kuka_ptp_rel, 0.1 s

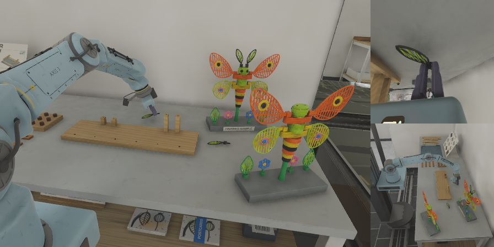R joints -12 78 -32 44 -7 62 53, 794 -47 39, 16 -38 -91, 92 38 0, 9. Torso joints 584. Base. Camera -126 -317 464, 88 13 -45, 16 -99 4

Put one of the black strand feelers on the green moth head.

PTP_REL {A1 0.08, A2 0.00, A3 0.04, A4 -0.01, A5 0.03, A6 -0.02, A7 -0.06}
GRIP(8.3)
SET_base({forward -0.1, left -2.7, turn_left 0.00})
